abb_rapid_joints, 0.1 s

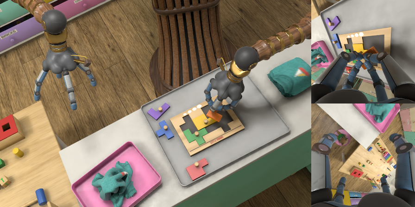R joints 85 99 -75 120 84 -87 103, 610 -516 1098, 36 -19 -91, 33 -89 32, 195, tips 0 -110 179, 109 0 179, 0 109 179, -109 0 179. L joints 44 79 -86 110 87 -73 31, 665 45 911, 9 -41 -91, -82 48 -30, 11, tips 0 16 178, 15 1 178, 0 -15 179, -17 0 177. Torso joints 229. Camera 1368 -42 2202, -50 -10 -86, 7 98 -16
T_ROB_R: MoveAbsJ [85.5,99.4,-74.9,120.4,84.0,-87.3,103.1], vmax, fine, tool0;
T_ROB_R: g_MoveTo 195.4;
T_ROB_R: Set_thumb [0.0,-109.6,178.9];
T_ROB_R: Set_index [109.4,0.0,179.0];
T_ROB_R: Set_middle [0.0,109.5,179.0];
T_ROB_R: Set_ring [-109.4,0.0,179.0];
T_ROB_L: MoveAbsJ [43.9,79.4,-86.4,109.9,86.6,-72.6,31.3], vmax, fine, tool0;
T_ROB_L: g_MoveTo 11.4;
T_ROB_L: Set_thumb [0.0,15.6,178.0];
T_ROB_L: Set_index [14.9,0.8,177.6];
T_ROB_L: Set_middle [-0.5,-15.4,178.6];
T_ROB_L: Set_ring [-16.7,0.2,177.1];
Set_torso [228.6];

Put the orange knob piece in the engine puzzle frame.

T_ROB_R: Set_middle [0.0,109.4,179.0];
T_ROB_L: MoveAbsJ [42.4,78.4,-85.4,106.6,94.3,-77.3,9.8], vmax, fine, tool0;
T_ROB_L: g_MoveTo 0.0;
T_ROB_L: Set_thumb [0.0,1.6,170.0];
T_ROB_L: Set_index [-3.9,0.3,165.8];
T_ROB_L: Set_middle [1.2,6.2,165.8];
T_ROB_L: Set_ring [0.0,1.1,167.5];
